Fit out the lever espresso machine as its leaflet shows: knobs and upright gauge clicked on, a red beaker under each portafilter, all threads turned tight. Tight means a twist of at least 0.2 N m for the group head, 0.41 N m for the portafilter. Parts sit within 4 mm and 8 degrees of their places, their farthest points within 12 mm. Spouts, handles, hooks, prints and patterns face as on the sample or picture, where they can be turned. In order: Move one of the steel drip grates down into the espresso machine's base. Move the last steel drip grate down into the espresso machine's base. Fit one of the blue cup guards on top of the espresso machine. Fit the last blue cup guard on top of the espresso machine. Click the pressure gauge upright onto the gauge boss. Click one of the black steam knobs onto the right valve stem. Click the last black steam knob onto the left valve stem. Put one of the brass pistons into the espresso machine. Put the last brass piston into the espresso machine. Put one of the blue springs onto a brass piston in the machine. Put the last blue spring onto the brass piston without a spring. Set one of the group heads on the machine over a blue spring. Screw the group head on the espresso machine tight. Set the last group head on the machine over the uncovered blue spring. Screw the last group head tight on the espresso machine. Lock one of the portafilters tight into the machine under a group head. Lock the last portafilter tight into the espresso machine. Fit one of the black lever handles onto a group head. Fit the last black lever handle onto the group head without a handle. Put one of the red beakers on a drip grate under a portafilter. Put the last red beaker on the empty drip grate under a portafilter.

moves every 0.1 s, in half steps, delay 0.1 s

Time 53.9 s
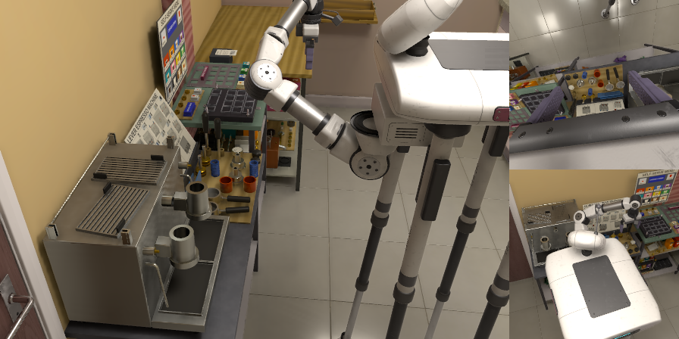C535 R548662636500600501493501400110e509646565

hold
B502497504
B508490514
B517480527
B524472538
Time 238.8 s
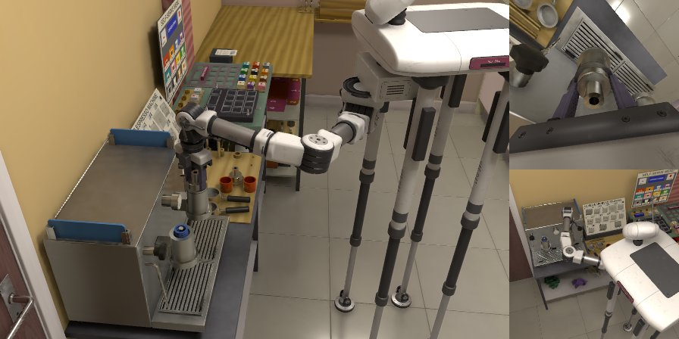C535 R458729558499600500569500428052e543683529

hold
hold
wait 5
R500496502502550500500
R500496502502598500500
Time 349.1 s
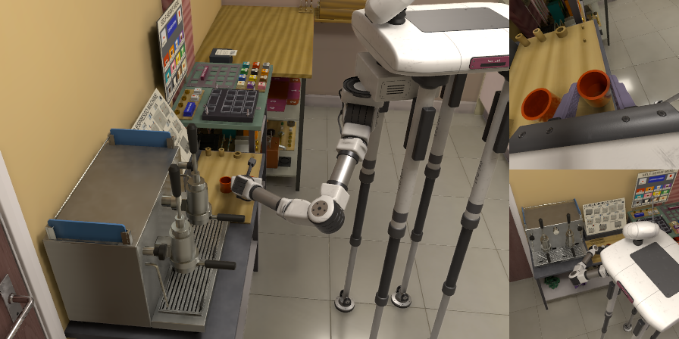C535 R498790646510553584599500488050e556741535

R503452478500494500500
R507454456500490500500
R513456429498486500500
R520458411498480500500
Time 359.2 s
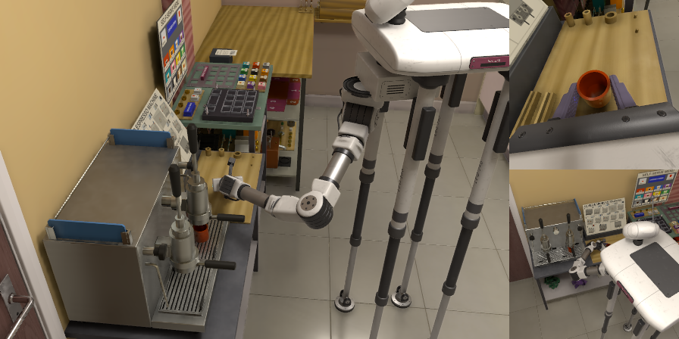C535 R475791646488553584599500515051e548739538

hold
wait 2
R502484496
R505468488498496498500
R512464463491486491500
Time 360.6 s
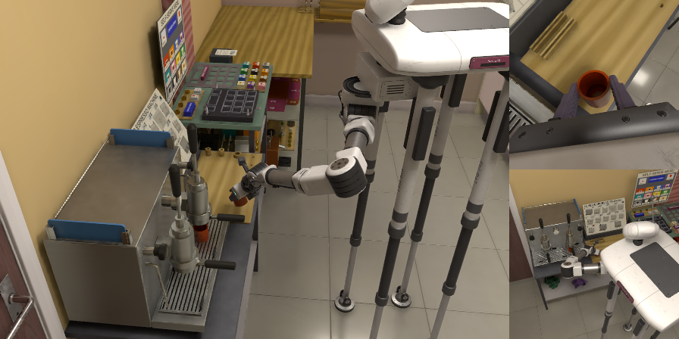C535 R489779607465578552574489566050e564695519

R535482388485450491500
R533482386486450493500
R533484384486450495500
R529484384486452497500
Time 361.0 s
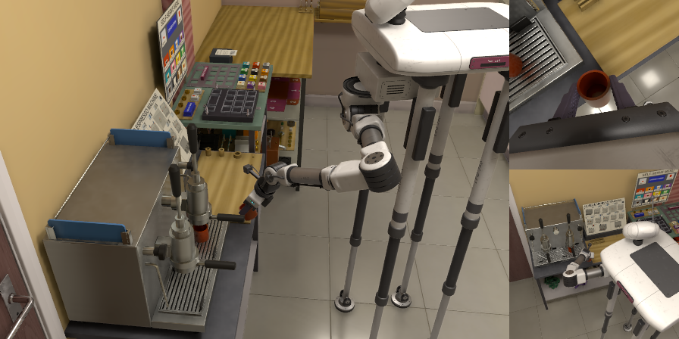C535 R496775583455585529545493589050e585688516

R525484383488454499500
R519484383488454501500e569492510
R512486380488454503500e559498510
R498488380490454505500e544510507
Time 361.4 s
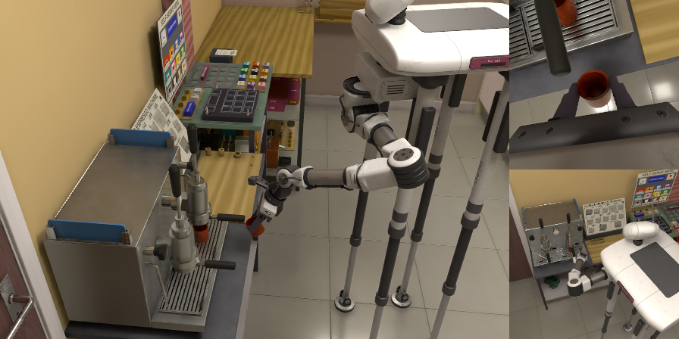C535 R501772558450586504512502599050e603686517

R483490383489454509500e524528504
R463494393489454511500
R444498406489452513500
R429500423489450517500
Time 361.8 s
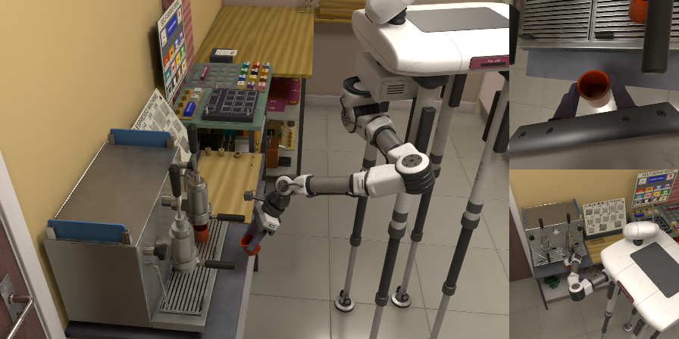C535 R495770534447582481478508597050e609691518

R422500439487448521500
R417500453486450523500e416578497
R414502460488452525500e406574504
R412504462488454527500e403572512
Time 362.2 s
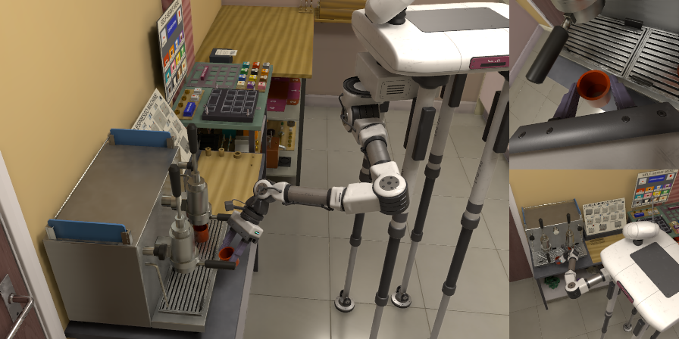C535 R479770521447572454443510581050e595707516

R410508464486456529500e399568520
R412512464486462527500e391520517
R420516465491472521500e389470513
R438514466493486514500e413450508
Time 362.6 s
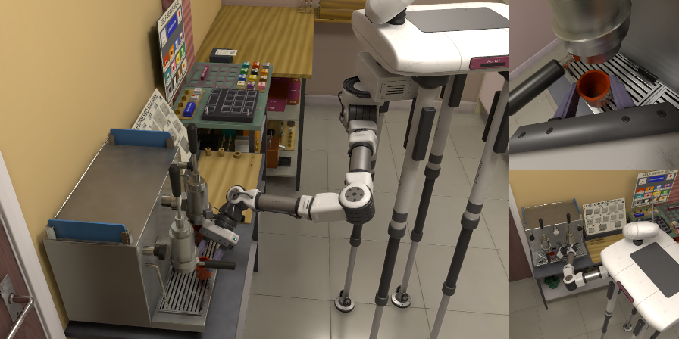C535 R460772512452557434420502560050e574718519

R458514471e445462507
R479508485e472480504
R492502497e490490501
hold
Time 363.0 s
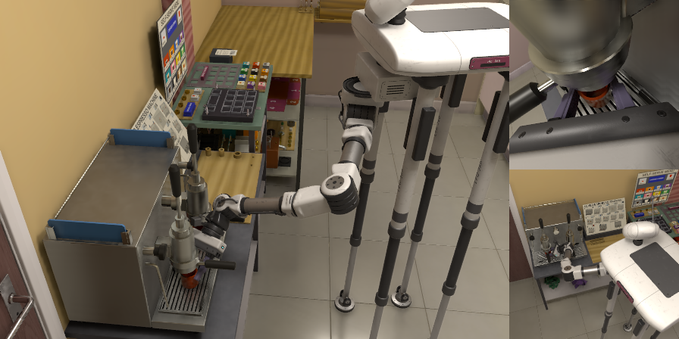C535 R453774507452554431417499556050e561710521

R500500502500500500500
R498502500
R494502498
R490502495502500500500
R492506495
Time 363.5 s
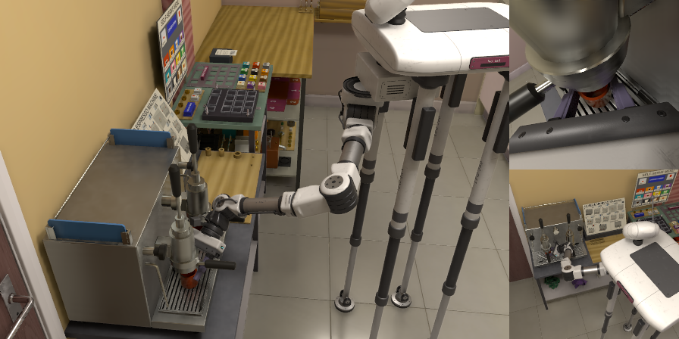C535 R452775507452554431417499556050e561710521

R494510496502500500513
hold
R500504500
hold
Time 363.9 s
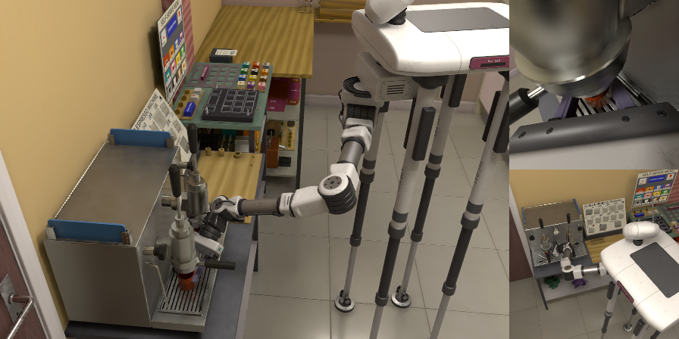C535 R451776506452555431417499556050e560711521

hold
hold
hold
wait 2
R511490515
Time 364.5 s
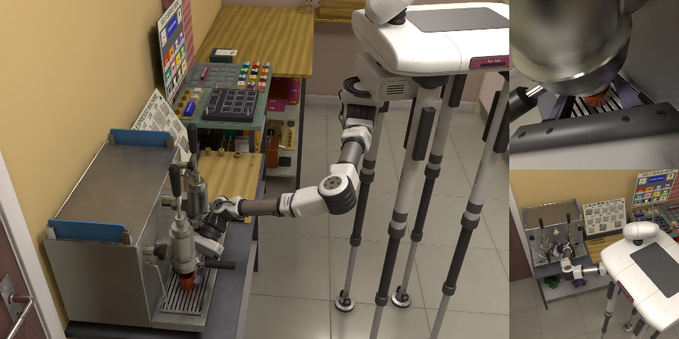C535 R451776507452555431417499556063e560711521

R526480530
R536478534
R544480531
R565480524
